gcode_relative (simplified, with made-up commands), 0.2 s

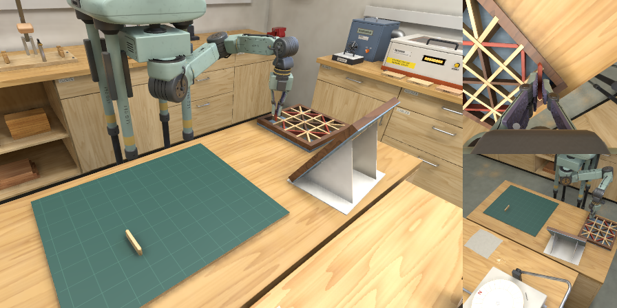R 445 358 85, 0 -1 -100, -65 -76 1, 7. Base. Camera 1146 -441 548, -65 53 -55, 61 79 4

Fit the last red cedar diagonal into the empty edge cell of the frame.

G91 G1 X-12.9 Y40.5 Z-3.7 A0.0 B0.1 C-1.5 S0.3
